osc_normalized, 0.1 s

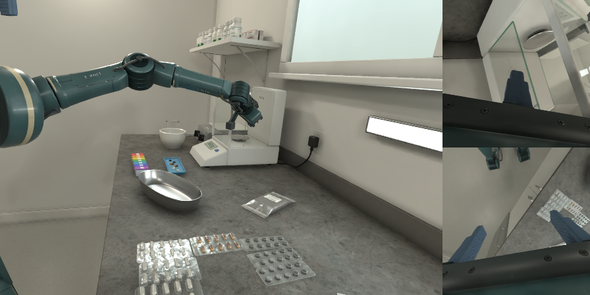R 351 30 412, 0 0 -100, 0 100 0, 110. L 407 840 184, -8 83 -55, -87 21 44, 0. Camera 760 -114 350, -43 87 -26, 89 46 8

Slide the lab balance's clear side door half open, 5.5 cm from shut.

[0.000, 0.000, 0.000, 0.000, 0.000, 0.000, -1.00, 0.000, 0.000, 0.000, 0.000, 0.000, 0.000, 1.00]
